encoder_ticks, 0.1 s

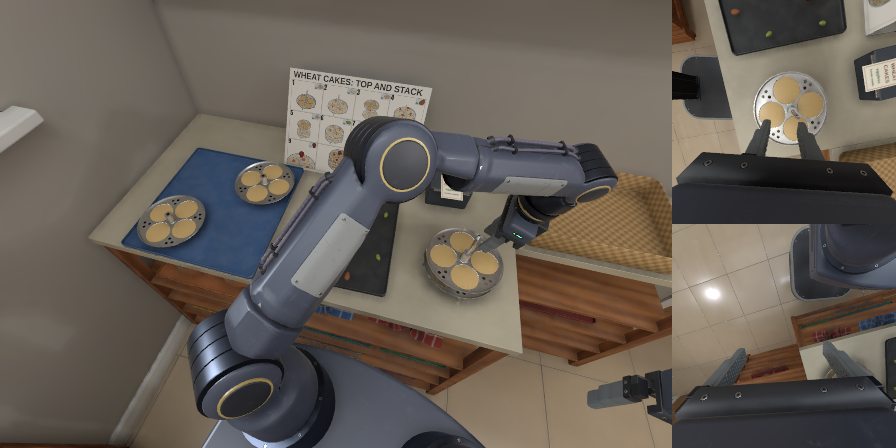R joints 8 -20 -3 126 -22 71 -4, 243 -316 265, 0 0 -100, 0 100 0, 110. L joints -31 63 18 58 -41 86 -38, 503 -92 192, 3 22 -97, 100 -6 1, 37. Torso joints 515. Base. Head 27 54. Camera 37 31 739, 52 27 -81, 45 -89 0
2136,1824,2019,3483,1800,2859,2008,110,1691,2767,2257,2714,1583,3030,1620,37,515,0,0,2048,2355,2662

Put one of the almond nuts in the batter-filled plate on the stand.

2136,1823,2020,3482,1800,2861,2008,110,1781,2638,2259,2850,1659,2948,1757,37,514,0,0,2048,2355,2662
